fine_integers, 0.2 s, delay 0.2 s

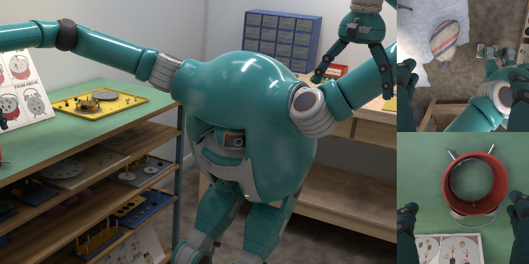R 569 -489 87, 0 0 -100, 100 6 0, 126, tips 0 -75 146, 12 74 147, -12 74 147. L 248 362 328, 0 0 -100, 0 -100 0, 126, tips 0 75 145, 12 -74 147, -12 -74 147. Base. Camera 1207 617 559, -78 -51 -36, -56 82 6
56887,-48869,8730,-21503,-22893,-54,12610,0,-7494,14556,1151,7366,14673,-1152,7366,14673,24833,36245,32761,31415,-2,7,12610,0,7514,14544,1151,-7408,14653,-1151,-7408,14653,0,0,0

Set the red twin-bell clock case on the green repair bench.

58695,-47252,7451,-20996,-23351,-67,12610,0,-7487,14560,1152,7360,14675,-1151,7360,14675,24843,36239,32755,31413,-8,6,12610,0,7514,14544,1151,-7408,14653,-1152,-7408,14653,-8,-1,-2
